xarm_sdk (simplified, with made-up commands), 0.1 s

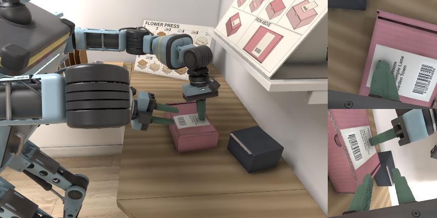R 528 -16 123, 95 16 -28, 27 5 96, 33. L 636 50 80, 14 -15 -98, -97 -20 -11, 0. Base. Camera 489 -612 517, 2 85 -53, 100 -1 2
right.set_servo_cartesian([528.2, -16.4, 123.4, 106.2, 0.0, 99.9])
right.set_gripper_position(258)
left.set_servo_cartesian([636.3, 49.7, 79.7, -173.9, -9.9, -79.5])
left.set_gripper_position(0)
base.move(0.0, 0.0, 0.0)

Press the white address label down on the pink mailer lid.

right.set_servo_cartesian([535.2, -52.9, 148.1, 106.2, 0.0, 99.8])
right.set_gripper_position(293)
left.set_servo_cartesian([635.9, 49.6, 87.7, -174.0, -9.8, -79.5])
base.move(-0.1, 0.0, 0.0)
